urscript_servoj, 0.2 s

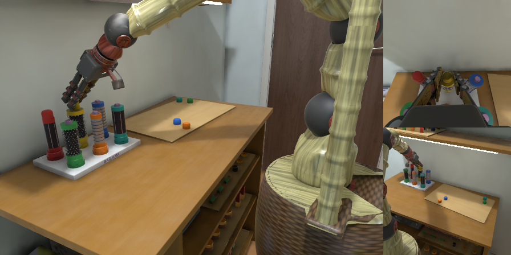R joints -34 -7 47 76 -41 26 54, 673 347 176, 70 14 -70, 20 -98 0, 28. Torso joints 20. Camera -102 790 390, 57 -74 -36, -80 -60 -1
servoj([-0.6020, -0.1154, 0.8132, 1.3328, -0.7143, 0.4465, 0.9492])
rq_move(200)
set_torso([0.020])

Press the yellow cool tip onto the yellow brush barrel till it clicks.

servoj([-0.6029, -0.1139, 0.8352, 1.3277, -0.7408, 0.4331, 0.9784])
rq_move(223)
